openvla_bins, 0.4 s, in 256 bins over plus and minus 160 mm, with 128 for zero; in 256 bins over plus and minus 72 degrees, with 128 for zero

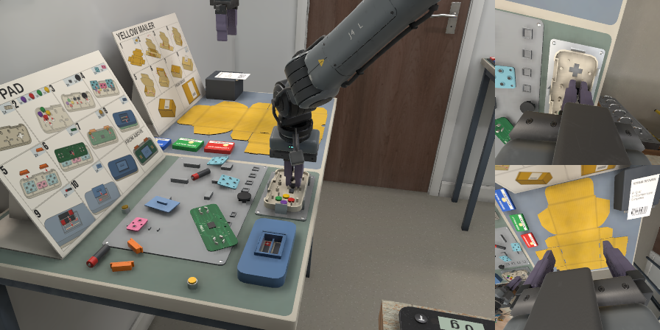R -60 -387 1241, 0 89 45, 24 -44 87, 94. L 101 31 919, 5 76 65, 97 11 -21, 9. Base. Camera 470, 0 -89 -45

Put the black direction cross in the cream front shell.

128 128 128 128 128 128 255 128 127 127 128 128 128 36 128 128 128
